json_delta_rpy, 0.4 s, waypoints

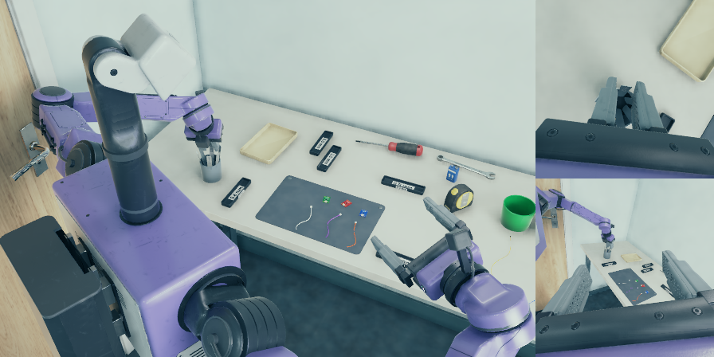R 369 -278 430, 20 98 -7, 91 -16 38, 94. L 467 493 95, 33 33 -88, 71 -71 0, 23. Base. Camera -192 -686 1104, 45 62 -65, 79 -61 -3

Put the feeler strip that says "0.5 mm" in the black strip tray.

{"right": {"position": {"x": -0.1, "y": -0.1, "z": 0.0}}, "left": {"position": {"x": 1.2, "y": 1.4, "z": -4.5}, "rotation": {"roll": -0.1, "pitch": -0.1, "yaw": -0.1}}, "base": {"forward": -0.3, "left": 0.0, "turn_left": 0.0}}
